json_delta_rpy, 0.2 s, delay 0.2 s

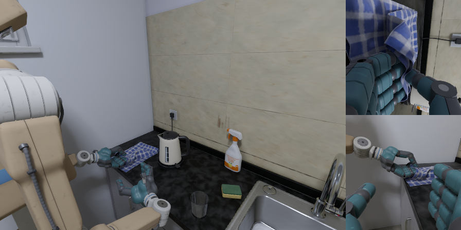R 381 -65 926, 31 95 -4, 95 -31 -1, 109, tips 0 -69 181, 43 66 184, 14 66 184, -14 66 184, -43 66 184. L 529 215 869, 91 -13 -40, 39 -5 92, 0, tips 0 15 181, 43 -7 184, 14 -7 184, -14 -7 184, -43 -7 184. Camera -59 -652 1515, 76 55 -34, 58 -81 -3

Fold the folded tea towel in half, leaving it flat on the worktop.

{"left": {"position": {"x": 18.8, "y": 5.3, "z": 23.1}}}
